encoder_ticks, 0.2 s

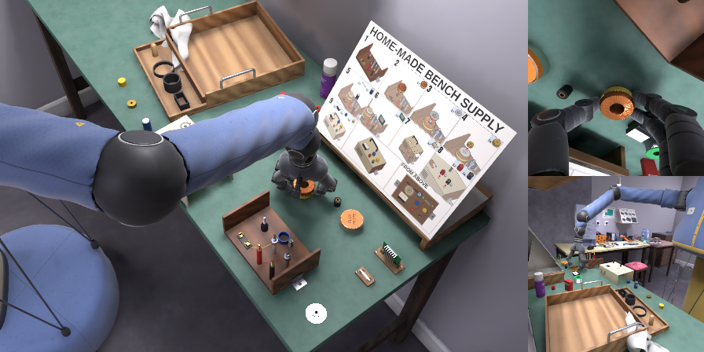R joints 99 37 -126 89 -44 9 -6, 879 -230 29, 13 23 -96, -86 50 0, 48, tips 0 -35 176, 15 34 177, -15 35 178. Torso joints 738. Base. Camera 608 -993 1159, 13 58 -80, 98 -22 0
3169,2464,612,3057,1550,2148,1982,48,0,-35,176,15,34,177,-15,35,178,738,0,0,2048

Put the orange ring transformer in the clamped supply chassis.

3192,2472,617,3076,1532,2151,1978,33,0,-5,165,15,10,170,-15,10,171,739,0,0,2048
